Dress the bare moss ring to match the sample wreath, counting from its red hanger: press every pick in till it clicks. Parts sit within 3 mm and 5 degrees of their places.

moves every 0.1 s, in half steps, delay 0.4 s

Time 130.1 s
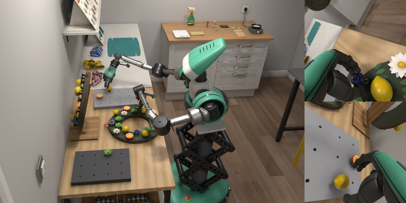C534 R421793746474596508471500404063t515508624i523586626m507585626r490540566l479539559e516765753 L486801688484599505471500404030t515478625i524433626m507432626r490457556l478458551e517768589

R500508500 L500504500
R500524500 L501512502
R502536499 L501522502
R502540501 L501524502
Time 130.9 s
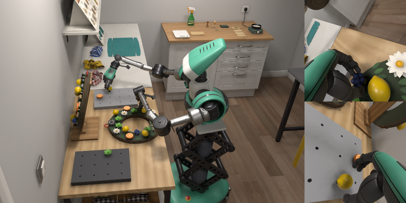C534 R421799746474596508471500404063t515508624i523586626m507585626r490540566l479539559e517768753 L486804689484599505471500404030t515478625i524434626m507433625r490457556l478458551e518770589

Rt500510500i500487500m500487500 L498498501t500501500m500499500
Rt500506500i500487499m500497499 Lt500501500i500498500m500498500
Rt500502499i500500499 L500490500t500502500i500498500m500497500
Rt501508498i500502499m499497498r500501498l500500498 L500474500t500503500i500497500m500497500
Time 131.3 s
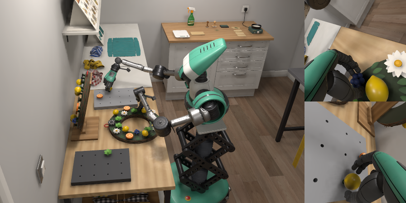C534 R421803746474596508471500404042t515519624i523577626m507574626r490540566l479539559e517769753 L486804689483598505471500404030t515479624i524434625m506433625r490457556l478458551e518770589

R500492500r500500497l501500497 L500452500t500506500i500491500m500492500r500502503l501502502
R500478500t501509498i500497499m500493498r500500497 L500434500t500503500r500503504l500501503
R502458499t500507499m500493498r500500497l501501497 L493436481500502500500r500502506l501502505
R502440499r500500497 L478458448500504500500t500505500i500493500m500493500l500501504
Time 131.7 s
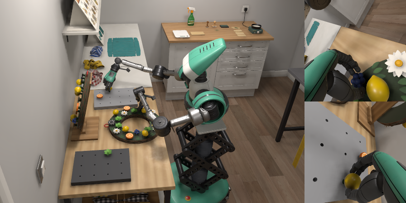C534 R421803746474596508471500404035t515520625i524569625m507570625r490540566l479539559e517769753 L486803689483598505471500404035t515481625i524431625m507431625r490457556l478458551e518769589

R517442485500496500500r500500497l500500498 L462480419500506500500t500507500i500491500m500491500
R543460458500488500500t499508499r500500497l500500498e528512530 L457486406500508500500r500500502l500500502e510492450
R568482435500482500500e548530541 L456488404500508500500r500500502e510488452
R582488425499480498500t500510498i499497500m500493498r500501498l500501498 L456486404498508501500r500500502l501500502
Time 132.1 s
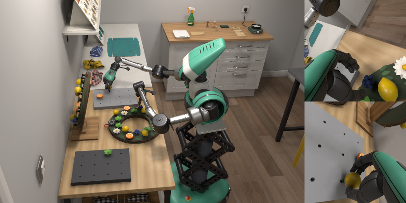C534 R421797747474596508471500404033t516522624i524569625m506570626r490540562l479540555e516767753 L484791686483598505470500405047t515485625i524423625m507423625r490460561l478460555e517764587

R585486424498478499500t500512498r500501498l500501498 L454486404498508499500r500500502
R585488422498478499500m500492498 L454488403499508498500
R584488420498478499500r499501499l500501499 L454490403500508500500l500500501
R584488420499478498500i500496499r499501499 L454492403498508501500
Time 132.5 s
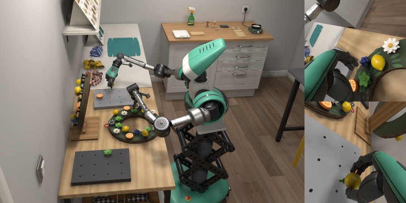C534 R430790737472596507479501402033t515521624i524569625m506570626r490540559l479540553e524771760 L476789668483598507465500406062t515492625i524415625m507415625r490460564l478460558e519763577

R585488422499476498500 L459492416498508501500
R583488422499478498500 L466494434498506501500
R585488422498478499500r500502499 L479496460500504500500
R584486420498478499500 L491498482
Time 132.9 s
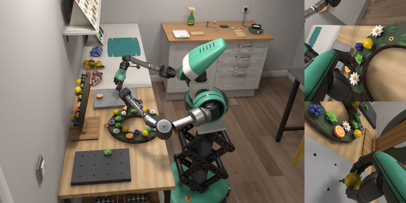C534 R447787721472596502494500400033t515522624i523569625m506570626r490541557l478541551e532774765 L466786648484598508459501409062t515492624i524414625m507415625r490460566l479461559e521761571

R584486420498478499500
R582488420499478498500e499504496 L500500500498500501500
R583488422499478498500
R583486422498478499500
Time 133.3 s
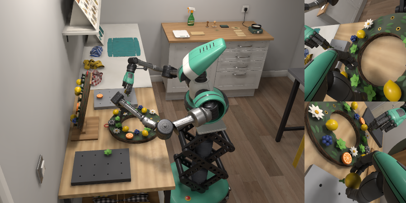C534 R464785705472596498510500400033t515522625i524568625m506570626r490543556l478542551e536776767 L460785636484598509456501410062t515492624i524414625m507415625r490460566l478461560e521760570

R584490420498476499500
R584494420499476498500
R582502420500478500500t500510498i499498500
R581514423498480501500t500511497
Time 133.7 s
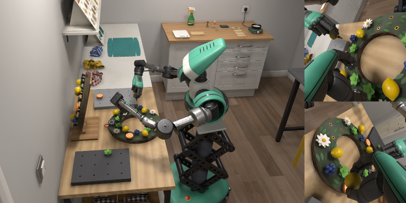C534 R481782689473596494525501403033t515522625i524568625m506570626r490543556l478542551e535777765 L459785636484598508456500410062t515492624i524414625m507415625r490460566l478461560e521760570

R581522423498480499500t500512497i499497499m500492497
R581526423498478499500
R571524432500480500500t500511498
R557520448500484500500
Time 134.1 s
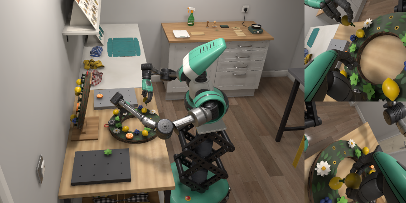C534 R498782672474596490540501408033t515522624i524569625m506570626r490543556l478542551e530781759 L459785636484598508456500410062t515492624i524414625m507415625r490460566l478461560e521760570

R537512468
R517506485498496499500
Rt499508499i500499500m500493498
hold
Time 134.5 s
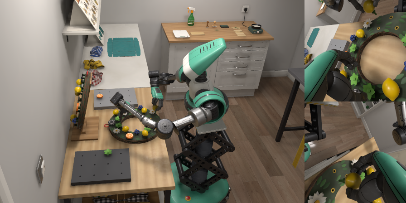C534 R514787657476596486552501415033t515522624i523569625m506570626r490543556l478542551e525786750 L460785636484598508456500410062t515492624i524414625m507415625r490460566l478461560e521760570

hold
R500518500t500509498m500494498
R498536499
R500540500
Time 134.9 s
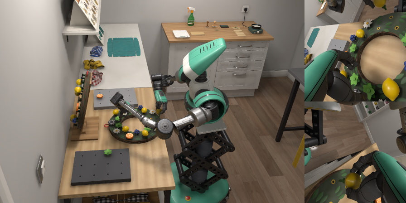C534 R517788654477596485555500416033t515521624i523569625m506570626r490543556l478542551e525787749 L460785636484598508456500410062t515492624i524414625m507415625r490460566l478461560e521760570

R498528501
R499520496
R496514493
R498510492
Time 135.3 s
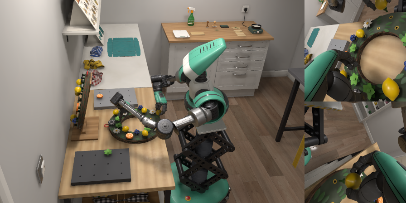C534 R517793654477596485555500416033t515522624i524569625m507570626r490543556l478542551e528788750 L460785636484598508456500410062t515492624i524414625m507415625r490460566l478461560e521760570

R499508496
R499506498
R500504500
hold
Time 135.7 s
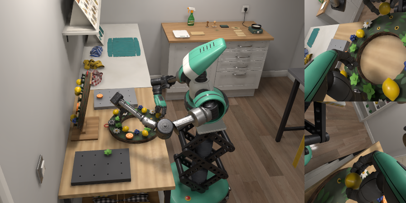C534 R516797653477596485555500416033t515522624i524569625m507570626r490543556l478542551e529790750 L460785636484598508456500410062t515492624i524414625m507415625r490460566l478461560e521760570

hold
hold
R505510505
R506520509
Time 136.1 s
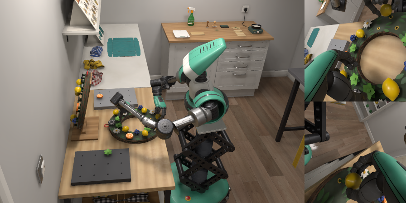C534 R516798653477596485555500416033t515522624i524569625m507570626r490543556l478542551e529790750 L460785636484598508456500410062t515492624i524414625m507415625r490460566l478461560e521760570

R506524509
R503524505
R501516502t501508499m500492498
Rt501506499m500493498
R500496500t501501500i500500501m500498499
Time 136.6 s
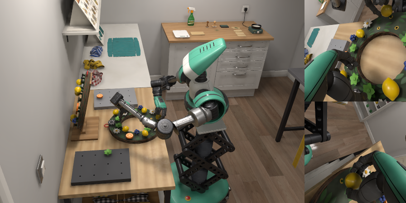C534 R517801654477596484555499416033t515522624i524569625m507570626r490543556l478542551e532790753 L459785636484598508456500410062t515492624i524414625m507415625r490460566l478461560e521760570

R500488500t501499500i500501500m500501500
R500488500t500498500i500502500m500501500
R500488500t500497500i500503500m500501500
R501478502t500497500i500503500m500501500
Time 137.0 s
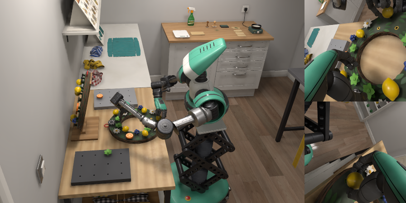C534 R517803654477596484555499416032t514523624i523568625m507571625r490543556l478542551e533790753 L460785636484598508456500410062t515492624i524414625m507415625r490460566l478461560e521760570

R501462502t500495500i500506499m500505499r500499501l500499501
R500444500i500506499r500499502l500500503
R500434500t500499500i500502500m500502500r500498506l500499504
R502450499t500495500i500505500m500505500r500499504l501497504
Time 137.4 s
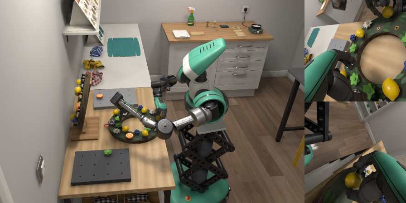C534 R517801654477596485555500416038t515520624i524572626m507573626r490543556l478542551e531790752 L460785636484598508456500410062t515492624i524414625m507415625r490460566l478461560e521760570

R502472499t500492500i500508500m500508500r500498506l501498505
Ri500508500r500499505
hold
Rr500500502l500500502
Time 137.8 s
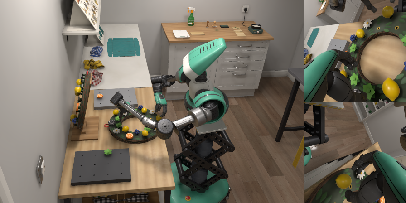C534 R517790654477596484555500416046t515517624i524577625m507577625r490541560l478541554e525787749 L459785636484598508456500410062t515492624i524414625m507415625r490460566l478461560e521760570

hold
hold
Re492472517
Re486442535
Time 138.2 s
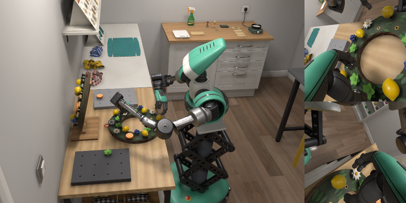C534 R517788654477596485555500416062t514509624i524585625m507585625r490540566l478539559e525786749 L459785636484598508456500410062t515492624i524414625m507415625r490460566l478461560e521760570

R498498501e484426541
Re489426538
Re494428533
Re497430528
Re500434523
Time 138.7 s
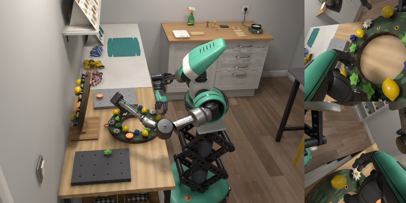C534 R517788654477596485555500416062t514508624i524585625m507585625r490540566l478539560e522777754 L459785636484598508456500410062t515492624i524414625m507415625r490460566l478461560e521760570

Re501438518
Re500440515
R502500499500498500500e499442513
Re500444508
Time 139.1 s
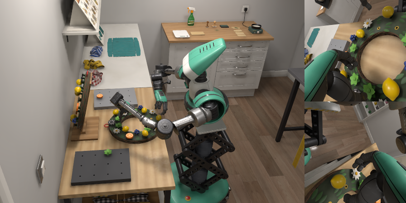C534 R517788654477596485554500416062t514508624i524585625m507585625r490540566l478539560e521763760 L460785636484598508456500410062t515492624i524414625m507415625r490460566l478461560e521760570

Re504444507
Re506444507
Re505446503
Re505454503
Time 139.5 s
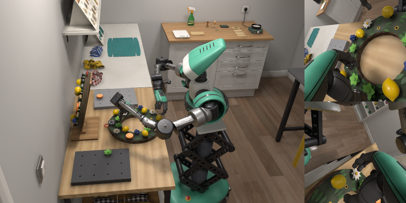C534 R517788654477596485555500416062t514508624i524585625m507585625r490540566l478539560e521751762 L459785636484598508456500410062t515492624i524414625m507415625r490460566l478461560e521760570

hold
hold
hold
R500498500
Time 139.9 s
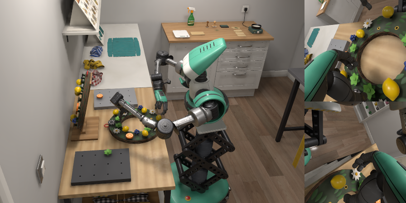C534 R517788654477596485555500416062t514508624i524585625m507585625r490540566l478539560e522740763 L460785636484598508456500410062t515492624i524414625m507415625r490460566l478460560e521760570

hold
R491500504500504500500
R474502517502512499500
R450502532501520498500
R429502544503528495500
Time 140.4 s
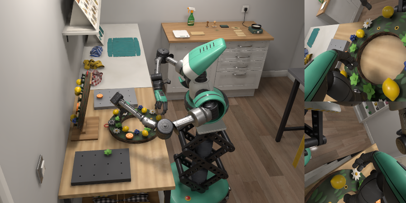C534 R517788654477596485555500416062t514508624i524585625m507585625r490540566l478539560e522739763 L460785636484598508456500410062t515492624i524414625m507415625r490460566l478460560e521760570

R415504553503534495500
R409504555503538495500
R409504555502538493500
R409504555502538493500e515498510
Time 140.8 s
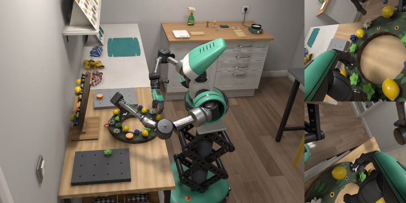C534 R508789660477597489544500410062t514508624i524585625m507585625r490540566l478539560e526741767 L460785636484598508456500410062t515492624i524414625m507415625r490460566l478461560e521760570

R409504555501536496500e512494507
R407504555501536496500
R409504557500536494500
R409506557500536494500
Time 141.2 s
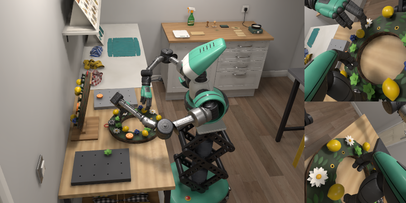C534 R489790672480598496518500402062t514508624i524585625m507585625r490540566l478539560e531742770 L460785636484598508456500410062t515492624i524414625m507415625r490460566l478461560e521760570

R409502555501538496500
R409504555501538496500
R409504555499536496500
R409504555497536495500
